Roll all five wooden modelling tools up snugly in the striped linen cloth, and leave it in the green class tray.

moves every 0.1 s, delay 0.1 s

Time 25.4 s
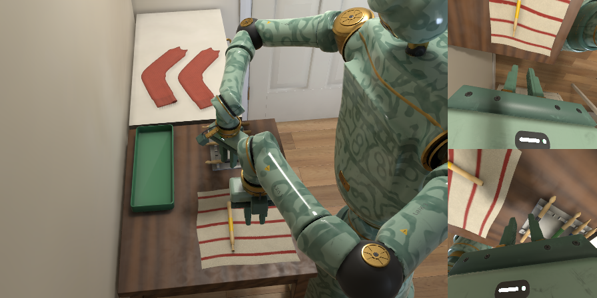C545 R502736472500600500428500569025e520671540 L517704394500600500600499507020e552644332

R499500537500518500500
R499500537500518500500
R500500538501519500500
R500500537501519500503
R499500537500519500500
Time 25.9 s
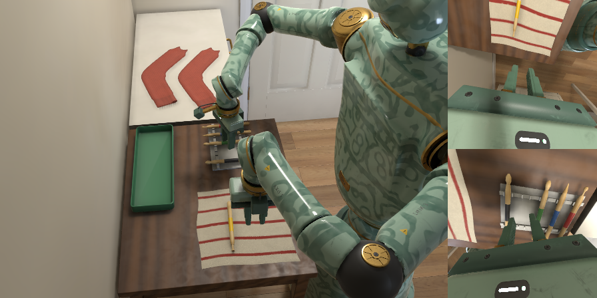C545 R502736492500600500457500590032e531666556 L517704394500600500600499507020e552644332

R499500537500518500500
R500500536500517500500
R500500532500516500500
R499499520500510500500
hold
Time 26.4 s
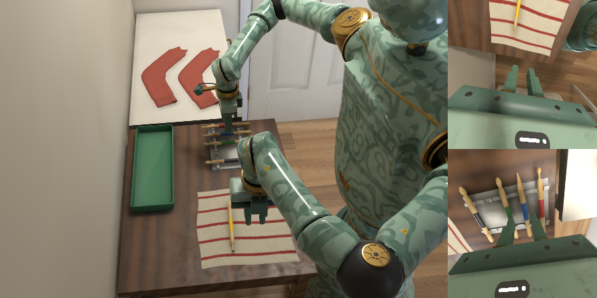C545 R501737511500600500487500599032e542661566 L517704394500600500600500507020e552644332

hold
R501500499
hold
hold
R501510500
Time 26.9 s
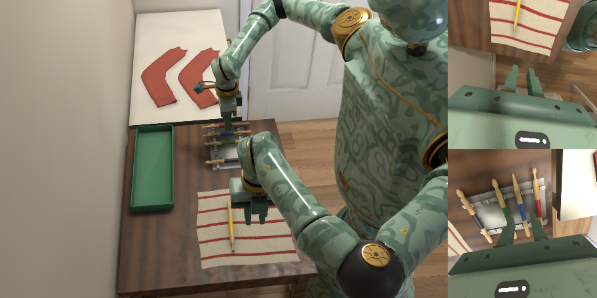C545 R501736511500600500488500599032e543660567 L517704394500600500600499507020e552644332

R501520500
R501524500
R502522500
R502513500
hold
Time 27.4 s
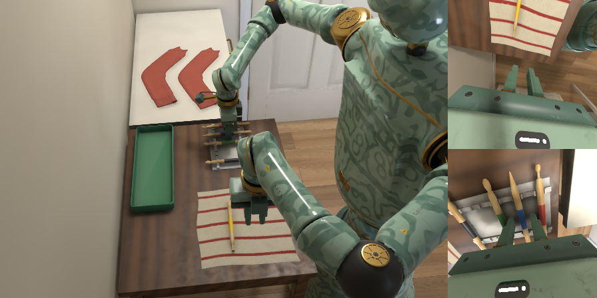C545 R502747511501600500488500599032e542664565 L517704394500600500600499507020e552644332

hold
R500499500501500500492
R500500500
hold
hold
R500499500499500500484
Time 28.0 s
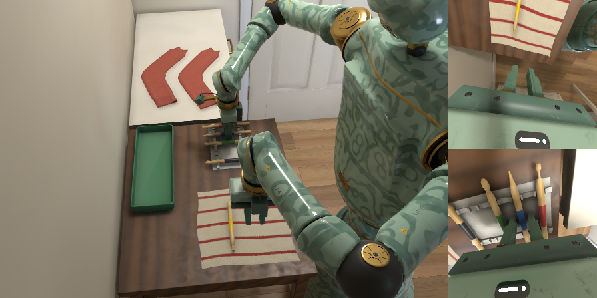C545 R502747511500600500488500599024e542665565 L517704394500600500600499507020e552644332

hold
hold
R501500500
R501500500500500500496
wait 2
R500486499
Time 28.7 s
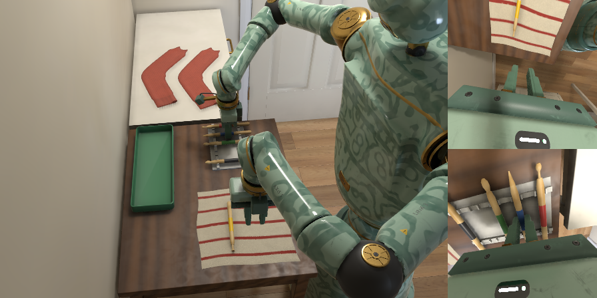C545 R502747511500600500488501599011e542665565 L517704394500600500600499507020e552644332

R501473495500498500500
R502475483500491500500
R503483470500485500500
R503492463501482500500
R504497462500481500500
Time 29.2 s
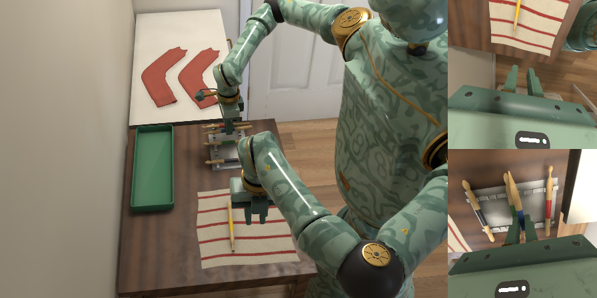C545 R502738504500600500476500597011e540663564 L517704394500600500600500508020e552644332

R504499462500481500500
R504499463500481500500
R504500463499481500500
R504500463499481500500
R504499463500481500500
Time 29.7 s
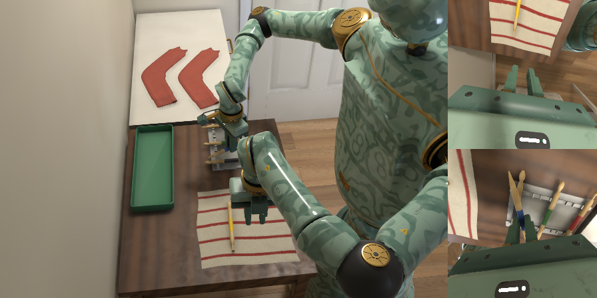C545 R504737483500600500443500582011e528669552 L517704394500600500600499507020e552644332

R504499463500481500500
R504499462500481500500
R504499462499481500500
R504500463499482500500
R504500463499482500500
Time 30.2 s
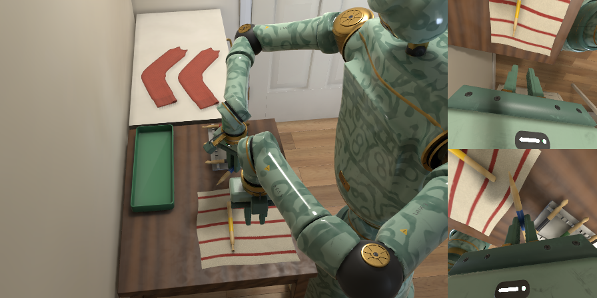C545 R506737463500600500417500556011e518674535 L517704394500600500600499507020e552644332

R504499463500481500500
R504499463500481500500
R503499463499481501500
R504499463499481501500
R504501463499482500500
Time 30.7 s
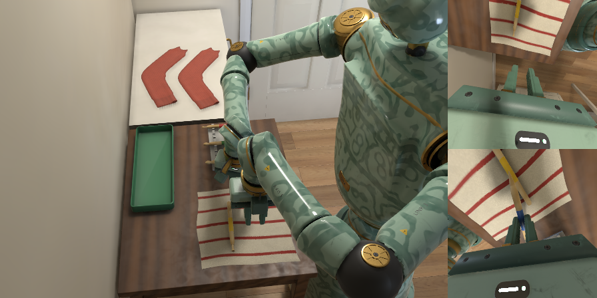C545 R508737443500600500403500524011e512677515 L517704394500600500600499508020e552644332

R504505465500482500500
R503516471500485500500
R502526479499489501500
R502527489499494501500
R501521497
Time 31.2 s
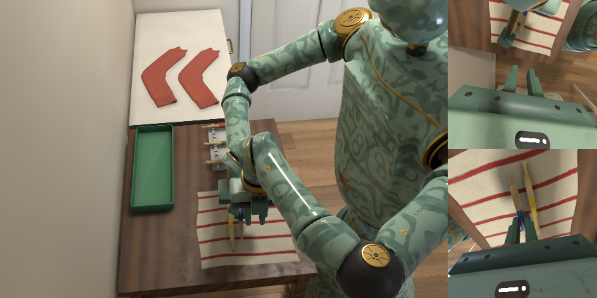C545 R510743426500600501400500494011e514682498 L517704394500600500600499508020e552644332

R501512501
R500504501500501500510
R500501501500500500504
hold
hold
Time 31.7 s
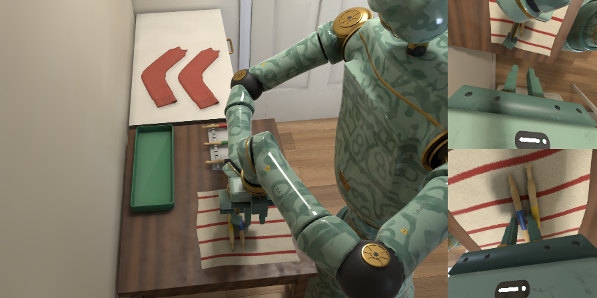C545 R510749425500600500400500493021e515686497 L517704394500600500600500507020e552644332

hold
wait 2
R501485500
R500472501500501500500
R499468508500507500500
R499472516500513500503
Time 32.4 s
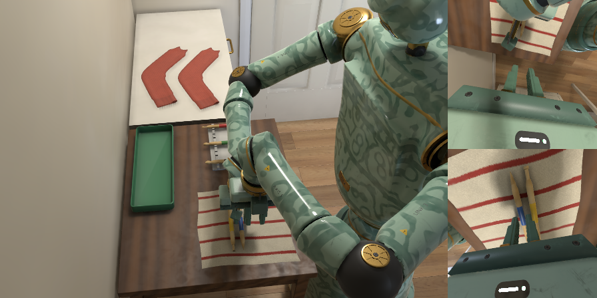C545 R510743425500600500400500493015e514682498 L517704394500600500600499507020e552644332

R498482522500517499500
R498493524500519499500e499496523
R498499524501519500500e502499523
R499500524501518500504
R499500525501519500500
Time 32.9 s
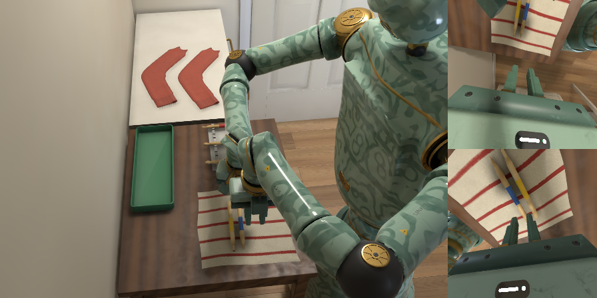C545 R509736436500600500403500523018e512677509 L517704394501600500600499507020e552644332

R499500525500519500500
R498500524500519500500
R498500524500518500503
R498500524501518500500
R499500524501519499500
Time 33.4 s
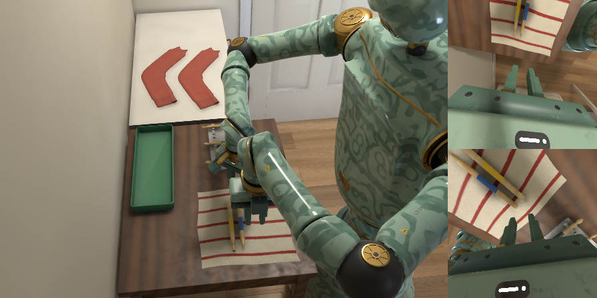C545 R508736449499600500417500555025e514675522 L517704394501600500600499507020e552644332

R499500524500519499500
R498500524500518500504
R498500524500518500500
R499500524501518500500
R499500524501519500500
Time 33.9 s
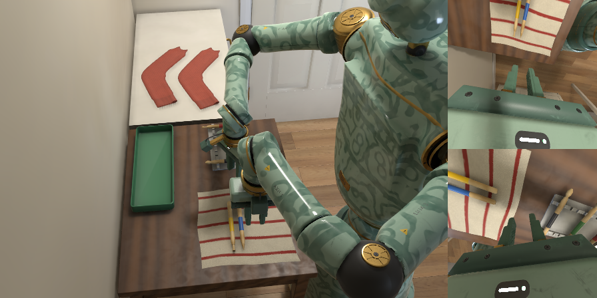C545 R507736462500600499441500581029e517672534 L517704394500600500600499507020e552644332

R498500524500519500503
R498500524500518500500
R499500524500518500500
R499500523500518500500
R499500521501516500500
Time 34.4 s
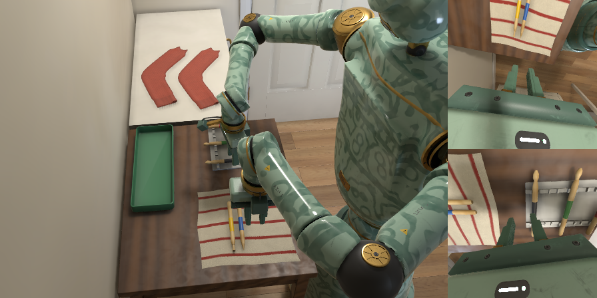C545 R506736476500600500473500596032e523669546 L517704394500600500600499507020e552644332

R499500512501509500500
R500500504500503500500
hold
hold
R500510500
